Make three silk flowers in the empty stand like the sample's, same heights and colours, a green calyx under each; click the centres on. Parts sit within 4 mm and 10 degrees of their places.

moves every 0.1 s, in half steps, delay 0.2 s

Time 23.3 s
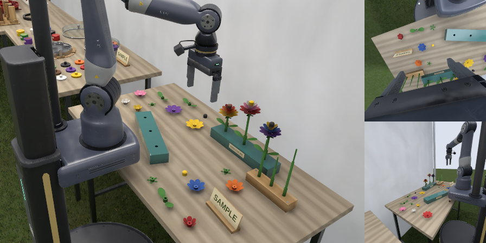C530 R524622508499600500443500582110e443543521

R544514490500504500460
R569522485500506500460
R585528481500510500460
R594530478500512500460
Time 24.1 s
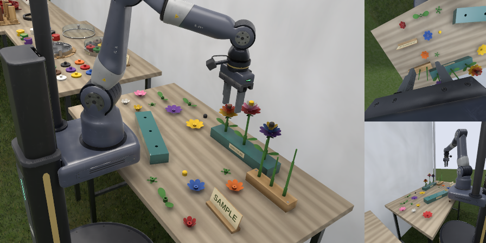C530 R553632500499600500453500588043e473549515

R593528480500512500500
R594528478500512500500
R594528478500512498500
R592530480500512498500
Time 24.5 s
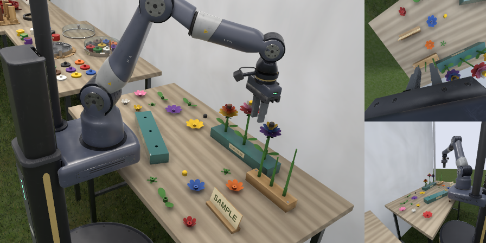C530 R573638495499600500462499592024e493559511

R593532480500512498500
R590534480498512498500
R584536479498510498500
R560536486500506498500
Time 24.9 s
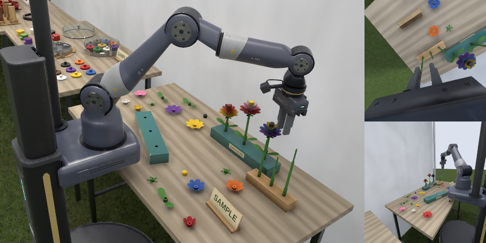C530 R593646490499600500470500596024e511576507

R538536491500504498500
R515518496
R502504498
hold
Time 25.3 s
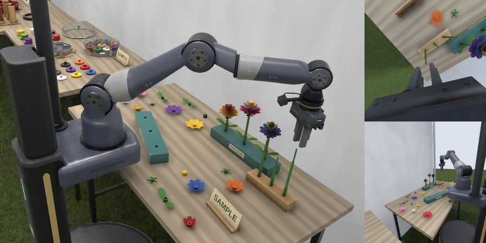C530 R602653487499600500474500596024e520589505

hold
hold
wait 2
R496496501
hold
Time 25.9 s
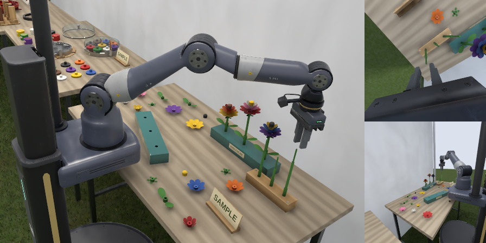C530 R602653487500600500474500596024e520588505

hold
hold
R496524499
R496552501500502500500
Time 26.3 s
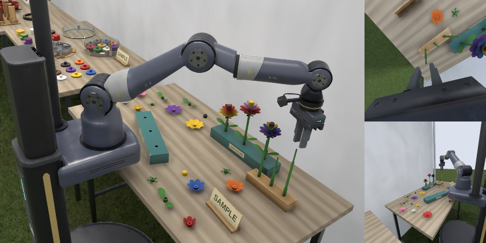C530 R602652487500600500474500596024e519588505

R494570501
R494574503
R494566501
R496552501
